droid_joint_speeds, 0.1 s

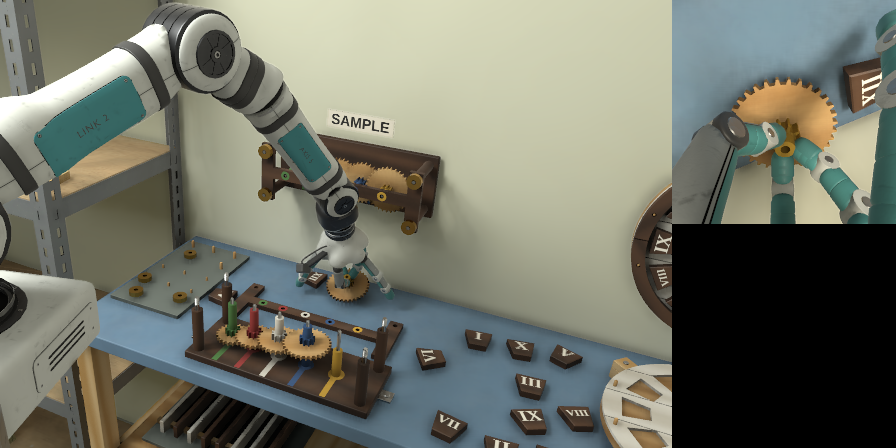R joints 34 59 80 23 20 -48, 675 -372 47, 40 -10 -91, 91 -9 41, 9, tips 0 -12 144, 95 -31 142, 9 10 146, -8 10 145, -97 -31 141. Torso joints 778. Base. Camera -422 -462 688, 90 10 -43, 14 -99 6

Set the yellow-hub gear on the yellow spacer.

[0.01, -0.03, 0.04, 0.01, 0.00, -0.02, 1.00, 0.000, 0.000, 0.000, -0.021, 0.009, 0.012, 0.000, 0.000, 0.000, 0.000, 0.000, 0.000, 0.012, 0.002, 0.005, 0.001, 0.000, 0.000, 0.00]
